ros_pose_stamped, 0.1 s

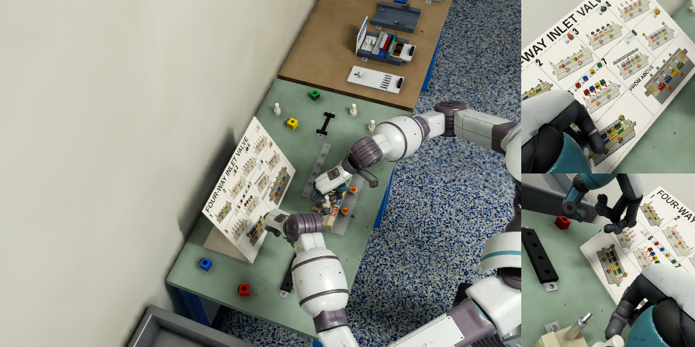R 656 -38 99, 9 1 -100, 81 59 7, 2, tips 25 41 133, 27 71 135, 9 56 79. L 737 166 133, 0 0 -100, -94 34 0, 27, tips 24 -25 133, 25 -92 135, 8 -54 93. Base. Camera 334 975 1772, 28 -50 -82, -91 -40 -7
right_pose: {position: {x: 0.6559, y: -0.0377, z: 0.0990}, orientation: {x: 0.454, y: 0.890, z: 0.023, w: 0.037}}
right_gripper: {position: 0.0021}
right_thumb: {thumb_x: 0.0251, thumb_y: 0.0411, thumb_z: 0.1333}
right_index: {index_x: 0.0275, index_y: 0.0712, index_z: 0.1353}
right_middle: {middle_x: 0.0085, middle_y: 0.0561, middle_z: 0.0789}
left_pose: {position: {x: 0.7365, y: 0.1658, z: 0.1332}, orientation: {x: -0.576, y: 0.817, z: 0.000, w: 0.003}}
left_gripper: {position: 0.0274}
left_thumb: {thumb_x: 0.0242, thumb_y: -0.0252, thumb_z: 0.1334}
left_index: {index_x: 0.0249, index_y: -0.0918, index_z: 0.1352}
left_middle: {middle_x: 0.0084, middle_y: -0.0542, middle_z: 0.0925}
base: {forward: 0.0000, left: 0.0000, turn_left: 0.000}

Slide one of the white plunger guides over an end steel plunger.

right_pose: {position: {x: 0.6559, y: -0.0377, z: 0.0896}, orientation: {x: 0.454, y: 0.890, z: 0.023, w: 0.037}}
right_gripper: {position: 0.0001}
right_thumb: {thumb_x: 0.0261, thumb_y: 0.0462, thumb_z: 0.1317}
right_index: {index_x: 0.0284, index_y: 0.0654, index_z: 0.1323}
right_middle: {middle_x: 0.0085, middle_y: 0.0557, middle_z: 0.0788}
left_gripper: {position: 0.0281}
left_thumb: {thumb_x: 0.0242, thumb_y: -0.0251, thumb_z: 0.1338}
left_index: {index_x: 0.0250, index_y: -0.0911, index_z: 0.1349}
left_middle: {middle_x: 0.0084, middle_y: -0.0542, middle_z: 0.0927}
